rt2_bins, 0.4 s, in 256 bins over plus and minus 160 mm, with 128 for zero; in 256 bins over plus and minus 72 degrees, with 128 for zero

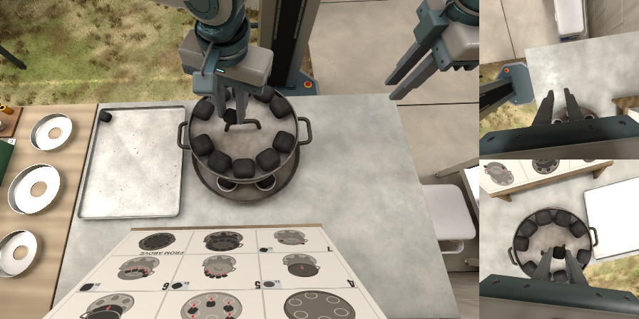R 573 -229 1021, 0 -1 -100, -38 -92 1, 31. L 527 115 1025, 0 0 -100, 100 -1 0, 27. Camera 824 -205 1426, -34 -2 -94, 2 100 -3

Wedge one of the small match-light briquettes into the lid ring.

0 124 204 114 128 128 154 199 128 128 128 128 128 128 202
